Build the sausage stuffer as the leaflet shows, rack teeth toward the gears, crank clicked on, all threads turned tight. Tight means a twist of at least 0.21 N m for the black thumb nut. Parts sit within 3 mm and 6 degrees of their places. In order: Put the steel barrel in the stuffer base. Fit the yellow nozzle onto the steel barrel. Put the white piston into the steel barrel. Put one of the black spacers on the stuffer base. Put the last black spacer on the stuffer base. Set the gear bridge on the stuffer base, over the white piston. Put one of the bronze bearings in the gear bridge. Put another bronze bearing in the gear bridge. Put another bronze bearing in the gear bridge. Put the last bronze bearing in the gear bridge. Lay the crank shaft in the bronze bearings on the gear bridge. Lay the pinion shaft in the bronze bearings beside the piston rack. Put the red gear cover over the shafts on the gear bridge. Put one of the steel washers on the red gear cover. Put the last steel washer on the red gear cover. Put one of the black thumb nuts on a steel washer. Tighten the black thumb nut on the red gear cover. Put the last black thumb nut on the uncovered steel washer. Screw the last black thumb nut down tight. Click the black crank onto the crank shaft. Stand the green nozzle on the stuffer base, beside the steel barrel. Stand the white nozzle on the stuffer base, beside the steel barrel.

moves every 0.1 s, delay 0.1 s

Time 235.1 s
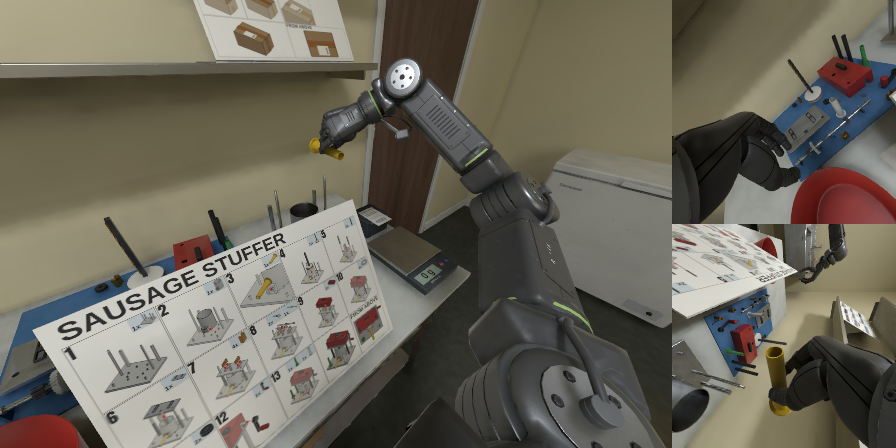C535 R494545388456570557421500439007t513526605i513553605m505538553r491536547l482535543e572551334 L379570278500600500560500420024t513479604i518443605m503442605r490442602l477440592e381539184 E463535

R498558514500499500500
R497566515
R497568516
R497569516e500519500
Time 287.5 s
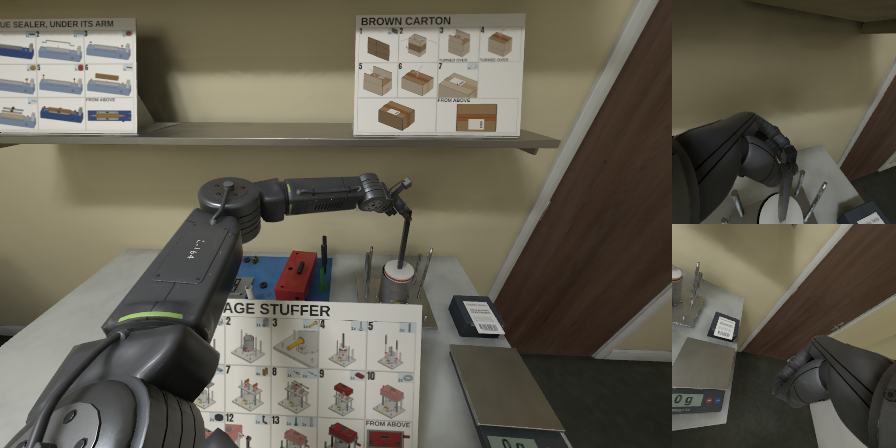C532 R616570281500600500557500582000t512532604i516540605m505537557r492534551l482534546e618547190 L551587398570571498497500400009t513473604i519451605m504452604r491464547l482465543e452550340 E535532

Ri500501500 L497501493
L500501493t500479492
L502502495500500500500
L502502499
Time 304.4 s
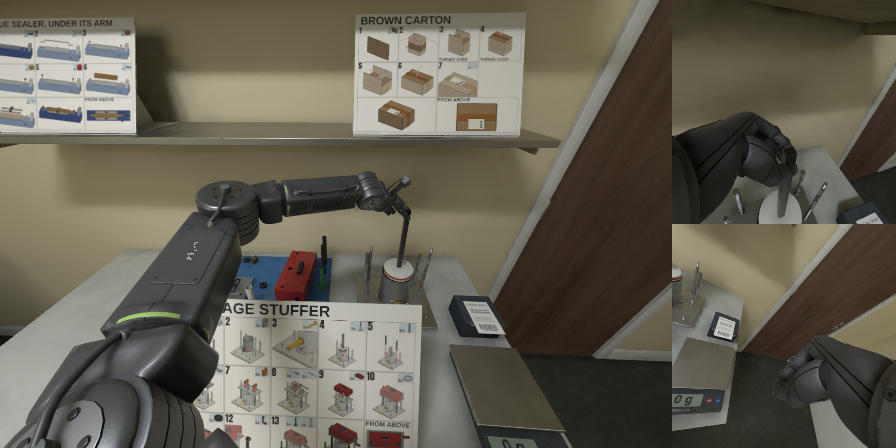C532 R616570281500600500557500582000t512532604i516540605m505537557r492534551l482534546e618547189 L550586398570571498498499400009t512473604i520452605m504452605r491464547l482465543e451551339 E535532

L498504499
Ri500501500 L498504499
L499503498
L499503498
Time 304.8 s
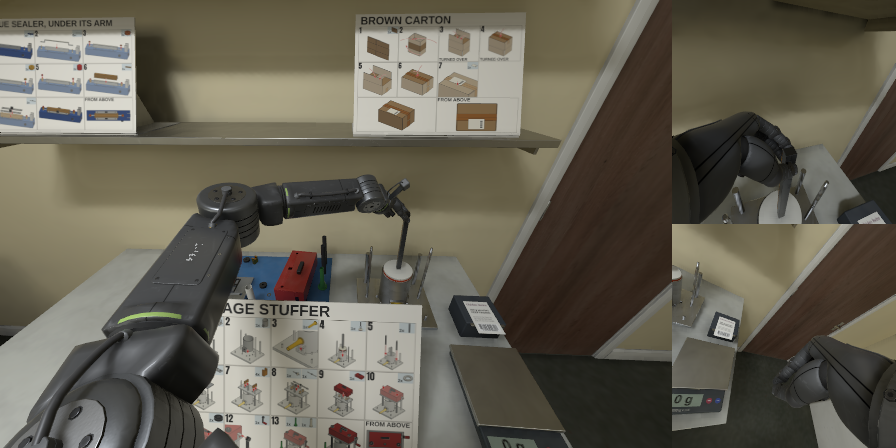C532 R616570281500600500557500582000t512532604i516540605m505537557r492534551l482534546e618547189 L550588398570571498498499400009t512473604i520452605m504452605r491464547l482465543e451552339 E535532

L499503498m500512493
L499502498501500500500
Ri500501500 L499501498
hold
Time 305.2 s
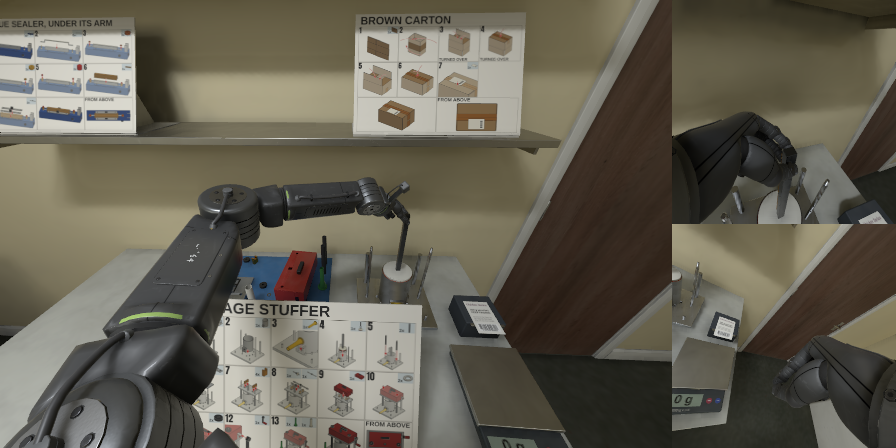C532 R616570281500600500557500582000t512532604i516540605m505537557r492534551l482534546e618547189 L550589398570571498498499400008t512473604i520452605m503452604r491464547l482465543e451553339 E535532

L498500498
hold
hold
Ri500501500
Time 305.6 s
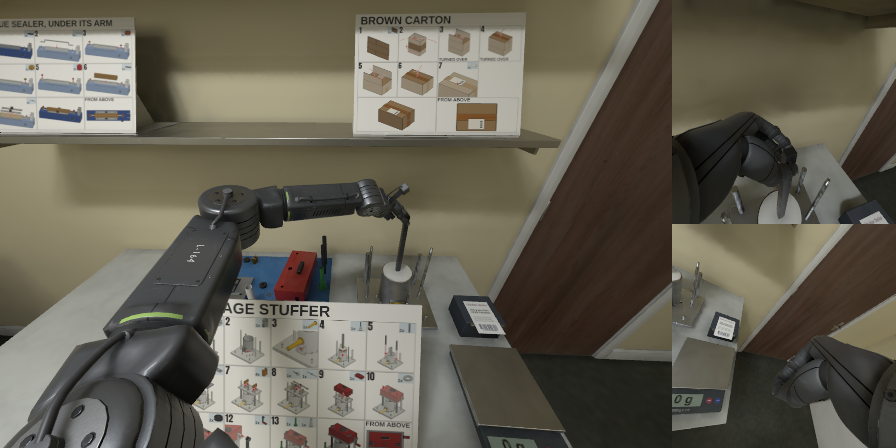C532 R616570281500600500557500582000t512532604i516540605m505537557r492534551l482534546e618547189 L550590398570571498498500400008t512473604i520452605m503453604r491464547l482465543e451554339 E535532

hold
L500499498
L501503498500500501500
L502508497
Ri500501500 L502515497501500502500
L502520497e508506501
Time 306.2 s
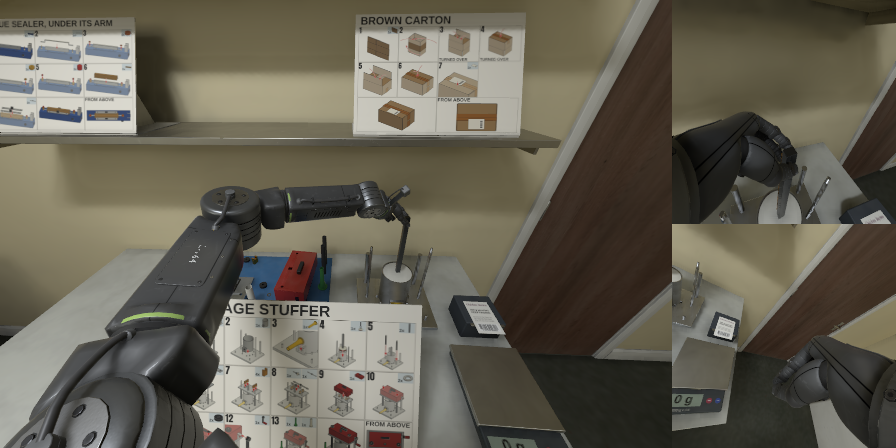C532 R616570281500600500557500582000t512532604i516540605m505537557r492534551l482534546e618547189 L551592398570572498498500400008t512473604i520452605m503453604r491464547l482465543e452554340 E535532

L501526497
L500529498
L499531498
Ri500501500 L498532499t502478492i498511496m501510495
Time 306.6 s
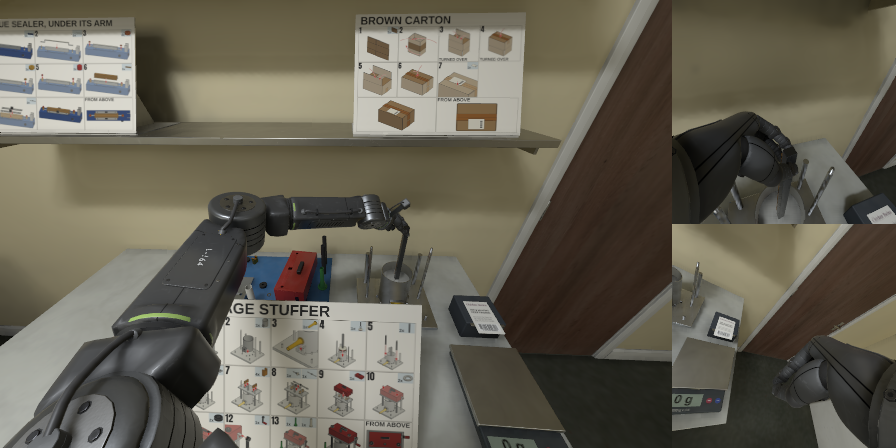C532 R616570281500600500557500582000t512532604i516540605m505537557r492534551l482534546e618547189 L551601397569572499498501400008t512473604i520452605m503453604r491464547l482465543e453557340 E535532

L498532498
L498530498
L499525498
L499518498e507508500
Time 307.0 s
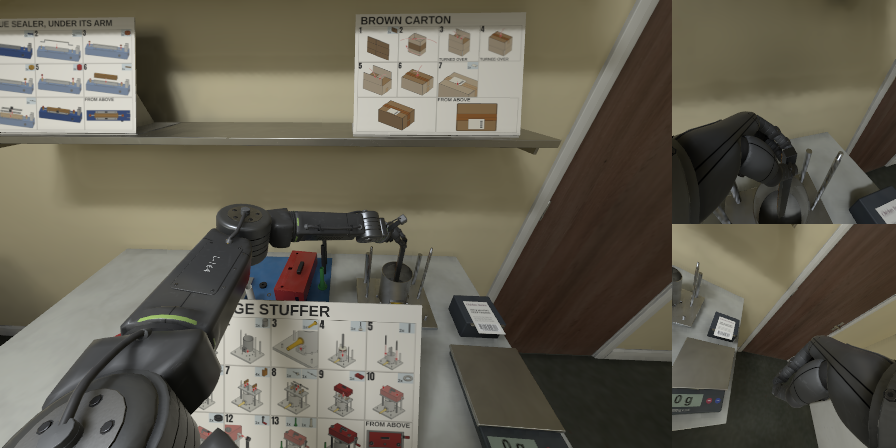C532 R616570281500600500557500582000t512532604i516540605m505537557r492534551l482534546e618547189 L551612397569572499498500400009t511473604i520452605m504452604r491464547l482465543e455563340 E535532

Ri500501500 L499510498500499500500
hold
hold
hold
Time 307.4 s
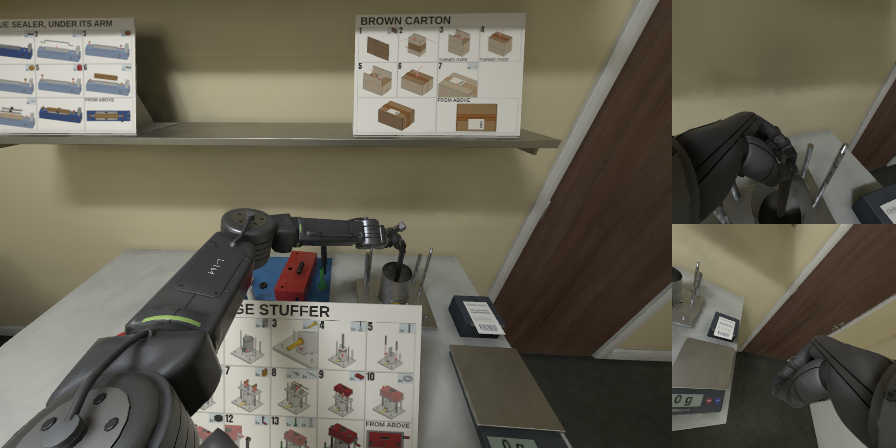C532 R616571281500600500557500582000t512532604i516540605m505537557r492534551l482534546e618547189 L551616397569572499499500400009t511473604i520452605m504452604r491464547l482465543e456565340 E535532

hold
Ri500501500
L499499499
L499500499
L498502499
L498503499
Ri500501500 L498504498
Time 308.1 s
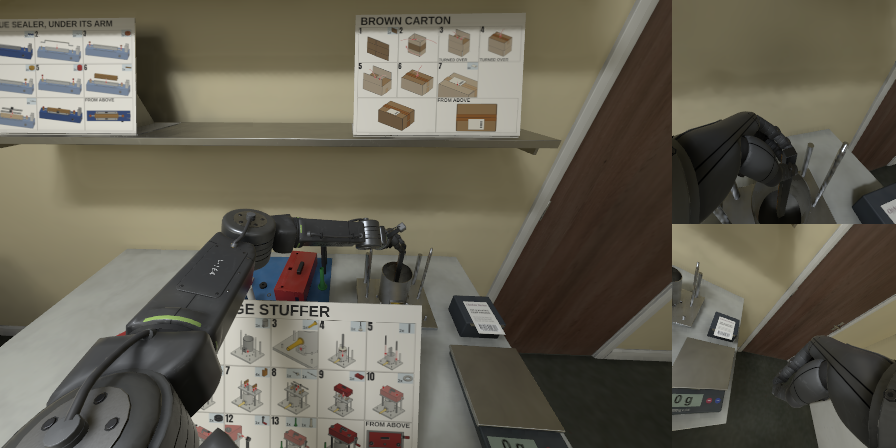C532 R616571281500600500557500582000t512532604i516540605m505537557r492534551l482534546e618547189 L551617397569573499499500400009t511473604i520452605m504452604r491464547l482465543e456566340 E535532

L498503498501501500500
L498503498
hold
L499498499500500500500
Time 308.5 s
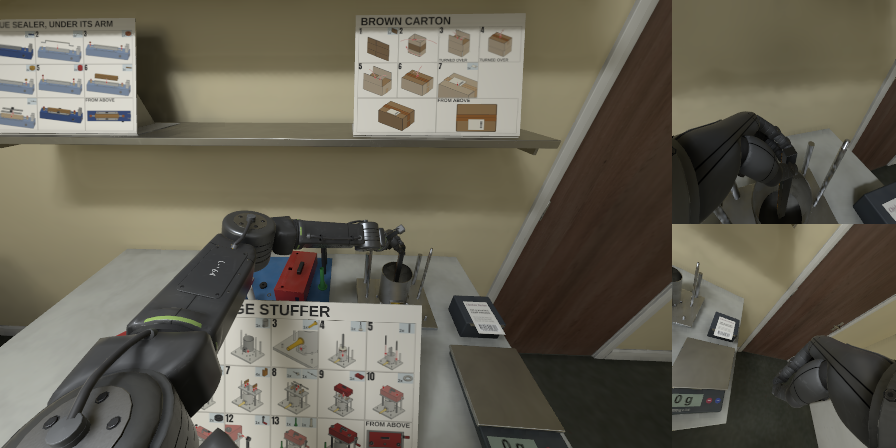C532 R616571281500600500557500582000t512532604i516540605m505537557r492534551l482534546e618547190 L551618398569572499498501400008t512473604i520452605m504452604r491464547l482465543e456567340 E535532

Ri500501500
hold
hold
hold
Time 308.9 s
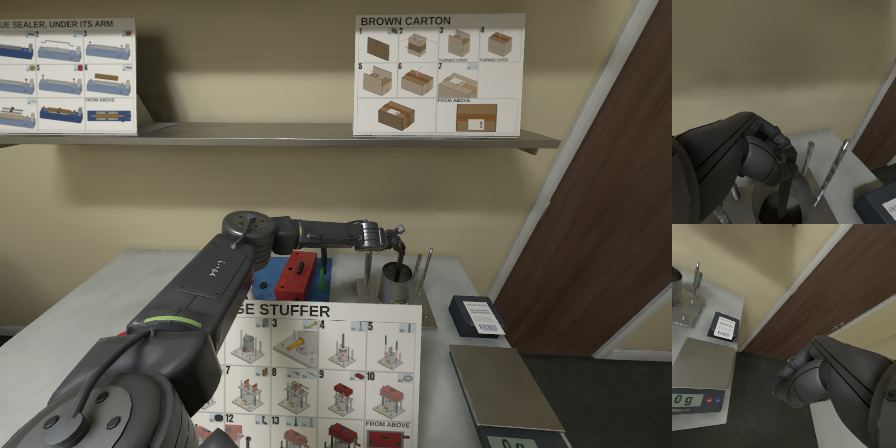C532 R616571281500600500557500582000t512532604i516540605m505537557r492534551l482534546e618547190 L551618398569573499498501400008t512473604i520452605m504452604r491464547l482465543e456566340 E535532

hold
Ri500501500
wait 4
Ri500501500 L499497499
L499495499
L499495499500501500500t502478491i498511495m501509496
L499495499500502500500
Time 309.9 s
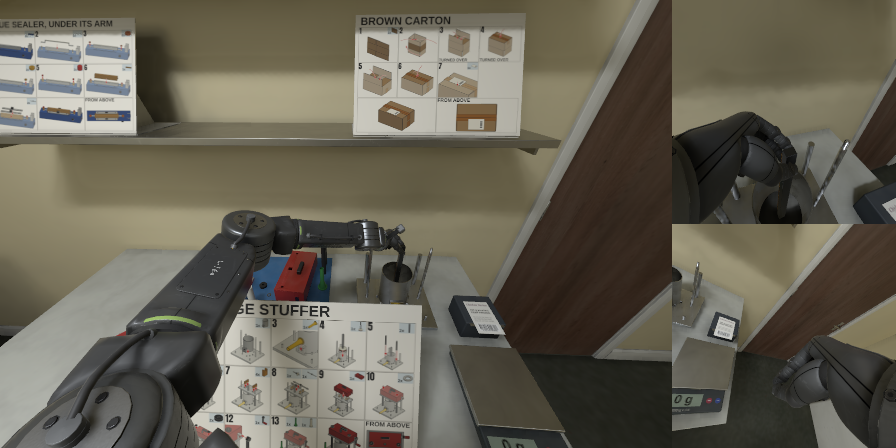C532 R616571281500600500557500582000t512532604i516540605m505537557r492534551l482534546e618547189 L551617397569573499498501400008t512473604i520452605m504452604r491464547l482465543e456566340 E535532

L499496498500503500500
Ri500501500 L499497498500503500500
hold
L499499499
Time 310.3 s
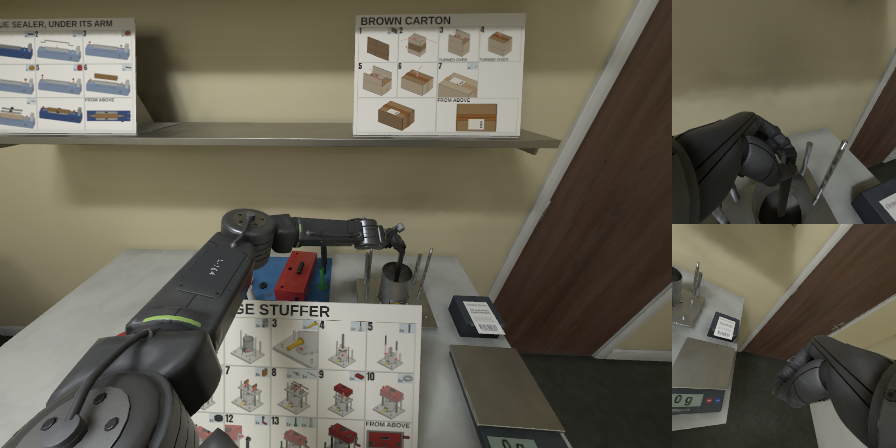C532 R616571281500600500557500582000t512532604i516540605m505537557r492534551l482534546e618547189 L551617397569573497495500400009t511473604i520452605m505451605r491464547l482465543e456565340 E535532

L499500499
L499501499
Ri500501500 L499501498
hold
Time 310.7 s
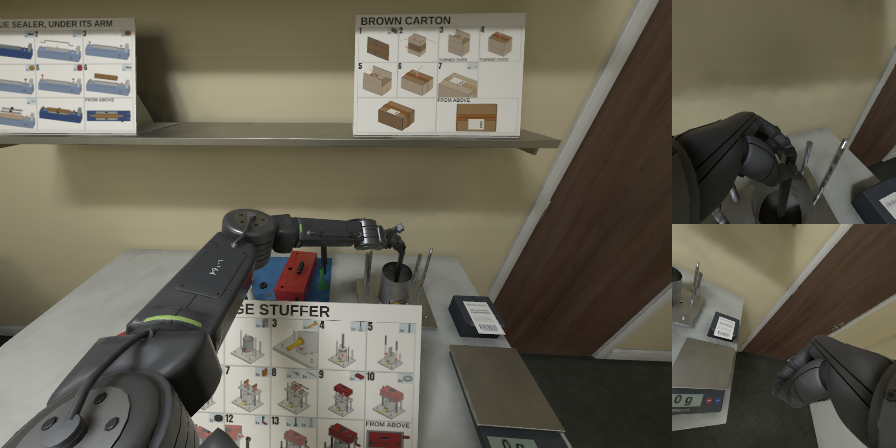C532 R616571281500600500557500582000t512532604i516540605m505537557r492534551l482534546e618547189 L551617398568573496494500400008t511473604i520452605m505451605r491464547l482465543e456566340 E535532

Lt504478491
hold
hold
Ri500501500
hold
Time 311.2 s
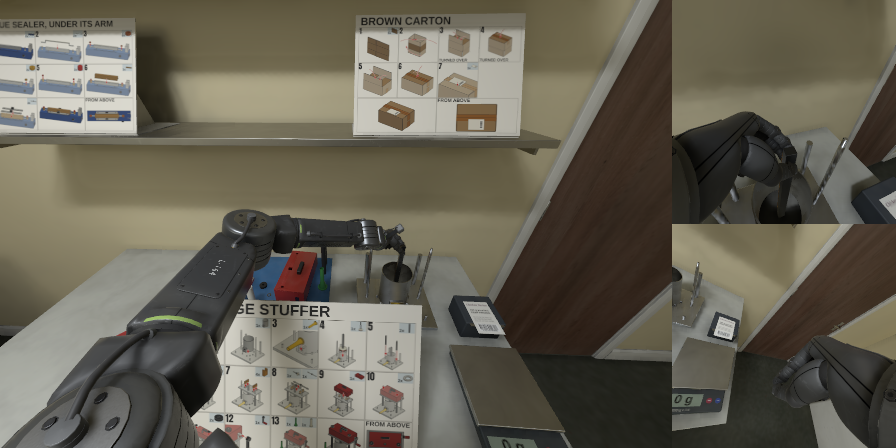C532 R616571281500600500557500582000t512532604i516540605m505537557r492534551l482534546e618547189 L551618398569573497494501400008t512473604i520452605m505451605r491464547l482465543e456566340 E535532

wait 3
Ri500501500 L499497499
L499495499
hold
L499495498500498499500
L498496498500497499500
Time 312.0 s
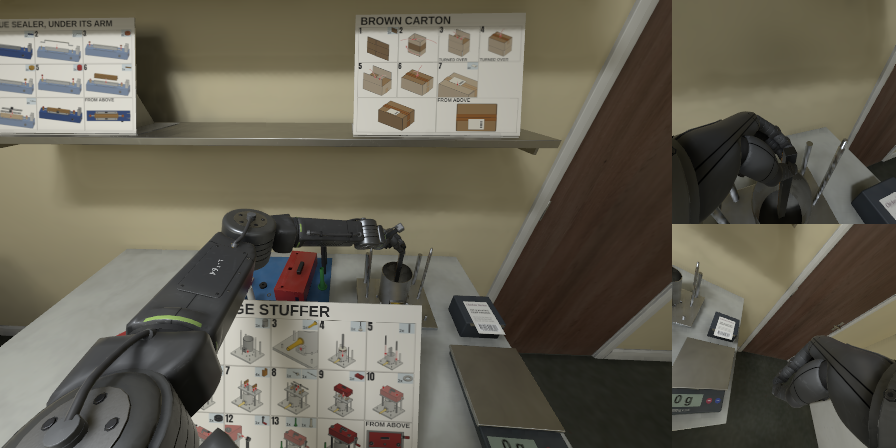C532 R616571281500600500557500582000t512532604i516540605m505537557r492534551l482534546e618547189 L551617398568573497494500400008t512473604i520452605m505451605r491464547l482465543e456566340 E535532

Ri500501500 L498497498500497500500t505479491i497512495m499510494
L498498498
L499499498
L499500498
